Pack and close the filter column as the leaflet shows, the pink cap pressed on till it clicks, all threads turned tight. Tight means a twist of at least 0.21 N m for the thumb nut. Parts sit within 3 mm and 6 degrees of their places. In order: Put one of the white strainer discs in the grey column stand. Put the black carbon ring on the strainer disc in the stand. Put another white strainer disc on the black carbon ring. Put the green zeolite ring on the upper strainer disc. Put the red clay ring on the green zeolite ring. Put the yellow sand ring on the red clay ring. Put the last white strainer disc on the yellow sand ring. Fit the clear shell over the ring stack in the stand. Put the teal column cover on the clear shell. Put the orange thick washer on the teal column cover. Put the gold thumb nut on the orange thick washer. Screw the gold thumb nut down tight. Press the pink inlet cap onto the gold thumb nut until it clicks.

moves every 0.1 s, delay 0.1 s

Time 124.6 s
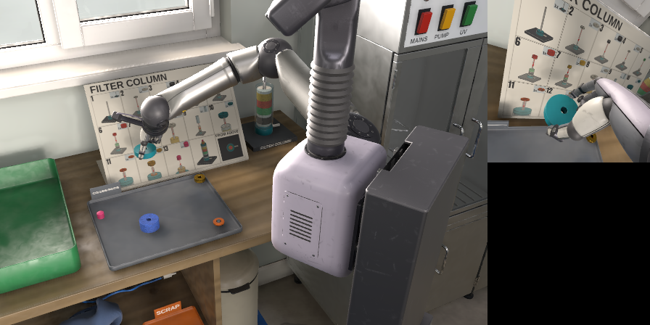C532 R439660548465594504510500599035t512507605i512571606m505538553r491535547e522598532

R532455546500496500500
R532456547500496499500
R533458548500496499500
R534459549500496500500
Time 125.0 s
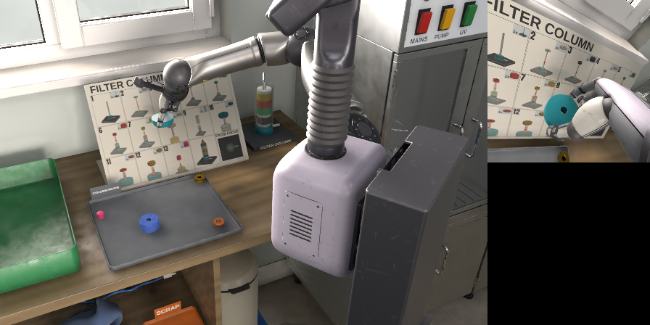C532 R449647561466594502506500600035t512507605i512571606m505538552r491535547e537595536

R535461549500496500500
R535463550500496500500
R536465551500496500500
R537467552500496500500
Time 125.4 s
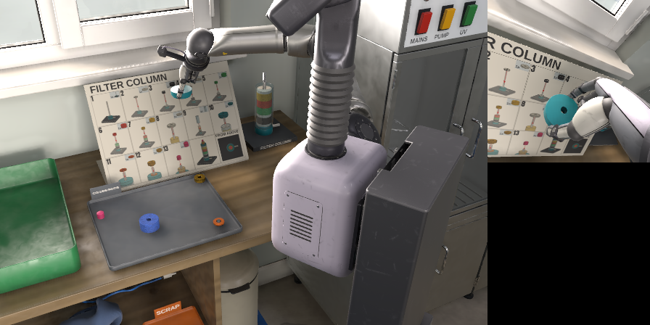C532 R462633579466594500501500600035t512507605i512571606m505538552r491535547e550595538

R538470553501496500500
R540475554501496500500
R541480555501496500500
R542486556500497500500
